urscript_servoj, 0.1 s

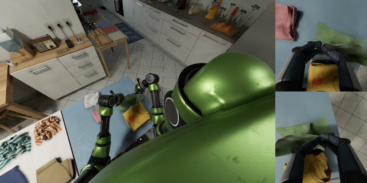R joints 26 -7 128 48 -109 95, 429 -289 922, 23 -1 -97, -25 -97 -5, 0, tips 0 -6 143, 12 7 145, -12 6 145. L joints -40 6 114 20 -80 134, 443 -104 923, 24 -2 -97, 10 -99 4, 0, tips 0 6 143, 12 -7 145, -12 -7 145. Torso joints 628. Base. Camera 89 -41 1620, 43 -30 -85, -58 -82 0
servoj([0.4468, -0.1159, 2.2257, 0.8317, -1.9083, 1.6642]) # right
rq_move(255) # right
set_thumb([0.000, -0.006, 0.143]) # right
set_index([0.012, 0.007, 0.145]) # right
set_middle([-0.012, 0.006, 0.145]) # right
servoj([-0.6933, 0.1014, 1.9888, 0.3566, -1.4005, 2.3449]) # left
rq_move(255) # left
set_thumb([0.000, 0.006, 0.143]) # left
set_index([0.012, -0.007, 0.145]) # left
set_middle([-0.012, -0.007, 0.145]) # left
set_torso([0.628])
set_base([0.000, 0.000, 0.0000])

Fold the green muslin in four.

servoj([0.4165, -0.0588, 2.1358, 0.8060, -1.9013, 1.6822]) # right
rq_move(254) # right
set_thumb([0.000, -0.001, 0.141]) # right
set_index([0.012, 0.002, 0.143]) # right
set_middle([-0.012, 0.001, 0.143]) # right
servoj([-0.6474, 0.1611, 1.8825, 0.4132, -1.4106, 2.3114]) # left
rq_move(254) # left
set_thumb([0.000, 0.001, 0.141]) # left
set_index([0.012, -0.003, 0.143]) # left
set_middle([-0.012, -0.002, 0.143]) # left
set_base([0.000, 0.000, -0.0002])
